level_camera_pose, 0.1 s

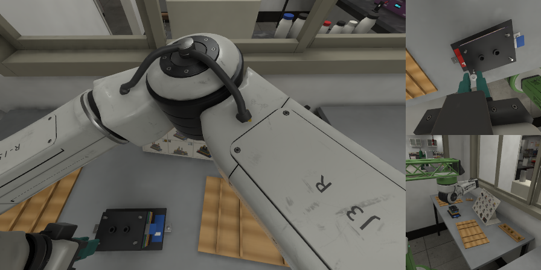R -270 407 -52, 0 100 0, 99 0 -16, 17. Base. Camera 528, 0 85 52, 100 0 0
R432602237500600500599500484017 B500500500

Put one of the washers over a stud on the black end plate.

R433605237500600500599500484014
